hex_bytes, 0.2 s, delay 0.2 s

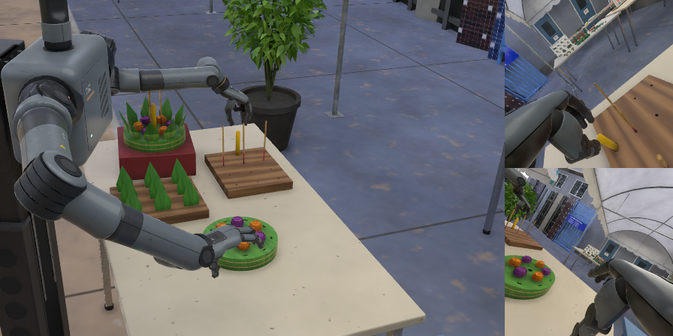R -20 866 1194, 31 87 39, 69 -49 54, 96, tips 17 -13 122, 29 106 123, 6 107 125, -18 107 121. L -23 875 2008, 0 100 -1, -95 0 -31, 30, tips 17 -23 123, 26 -70 124, 6 -70 124, -13 -40 67. Base. Camera 1038, 1 47 88, 100 -3 0

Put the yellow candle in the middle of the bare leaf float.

8008008008008008000008008008008008008008008008008008008007FC7FF899800800800AE7800800800800800800800800800800800800800800800
